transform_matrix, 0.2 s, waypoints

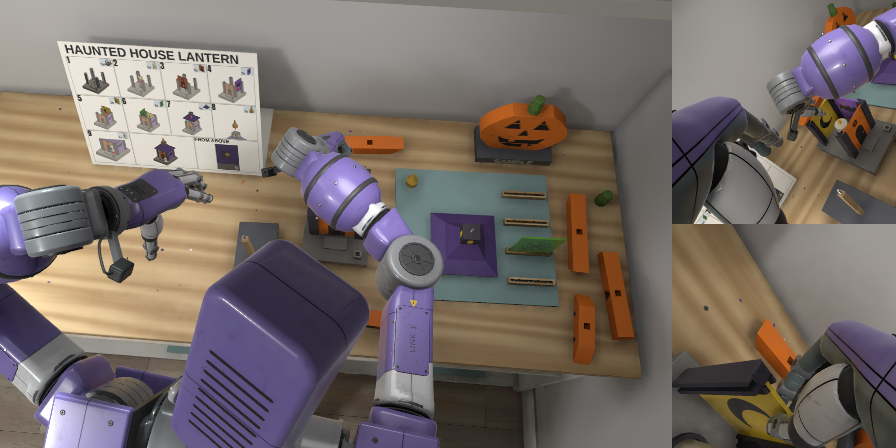R 632 -13 122, -11 -46 -88, 98 10 -17, 0, tips 15 40 124, 21 55 123, 5 53 120, -10 40 66. L 351 180 411, 0 0 -100, -91 42 0, 96, tips 15 12 123, 21 -106 124, 4 -106 125, -13 -107 122. Base. Camera 111 -113 1146, 36 8 -93, 20 -98 0
right matrix: -0.162 0.981 -0.108 0.632 0.883 0.095 -0.459 -0.013 -0.440 -0.170 -0.882 0.122; gripper: 0.000; thumb: 0.015 0.040 0.124; index: 0.021 0.055 0.123; middle: 0.005 0.053 0.120; ring: -0.010 0.040 0.066
left matrix: -0.421 -0.907 -0.003 0.351 -0.907 0.421 0.005 0.180 -0.003 0.004 -1.000 0.411; gripper: 0.096; thumb: 0.015 0.012 0.123; index: 0.021 -0.106 0.124; middle: 0.004 -0.106 0.125; ring: -0.013 -0.107 0.122
base: 0.000 0.000 0.000

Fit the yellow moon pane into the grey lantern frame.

right matrix: -0.163 0.981 -0.109 0.632 0.884 0.096 -0.459 -0.013 -0.439 -0.171 -0.882 0.124
left matrix: -0.421 -0.907 -0.003 0.351 -0.907 0.421 0.005 0.180 -0.003 0.005 -1.000 0.411
